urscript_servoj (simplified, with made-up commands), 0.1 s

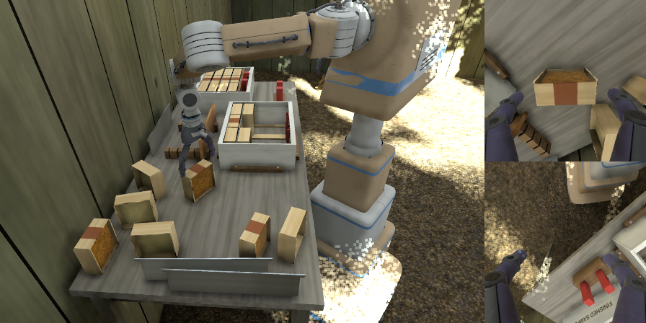R joints 107 47 -115 118 -73 4 78, 339 -313 236, 0 0 -100, 16 99 0, 111, tips 0 -64 146, 0 64 146. L joints 95 61 -124 91 -60 2 34, 353 468 137, 0 0 -100, -7 100 0, 121, tips 0 69 146, 0 -68 146. Torso joints 633. Base. Camera -329 963 728, 57 -58 -58, -74 -67 -4
right: servoj([1.8660, 0.8278, -2.0132, 2.0599, -1.2785, 0.0657, 1.3628])
right: rq_move(30)
right: set_thumb([0.000, -0.064, 0.146])
right: set_index([0.000, 0.064, 0.146])
left: servoj([1.6521, 1.0608, -2.1681, 1.5812, -1.0386, 0.0337, 0.5917])
left: rq_move(10)
left: set_thumb([0.000, 0.069, 0.146])
left: set_index([0.000, -0.068, 0.146])
set_torso([0.633])
set_base([0.000, 0.000, 0.0000])

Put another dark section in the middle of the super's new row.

right: set_thumb([0.000, -0.064, 0.147])
left: servoj([1.6188, 1.0508, -2.1693, 1.5615, -1.0087, 0.0283, 0.5860])
left: rq_move(11)
left: set_index([0.000, -0.068, 0.147])
set_base([0.000, 0.000, 0.0005])
